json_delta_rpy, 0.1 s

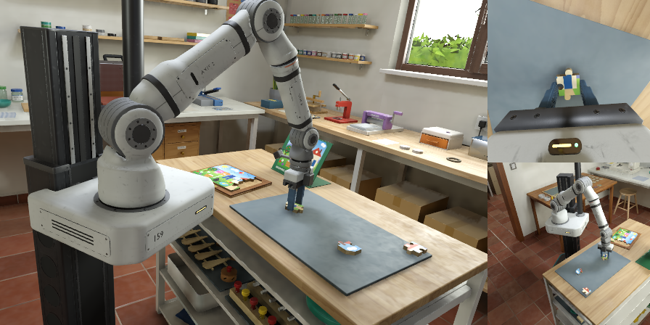R 293 474 27, 0 0 -100, 15 99 0, 43. Base. Camera 617 -569 507, -42 85 -31, 88 47 8

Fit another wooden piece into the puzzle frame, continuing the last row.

{"arm": {"position": {"x": -1.4, "y": -0.2, "z": 7.0}, "rotation": {"roll": 0.0, "pitch": 0.0, "yaw": -1.0}, "grip": 0.30}}
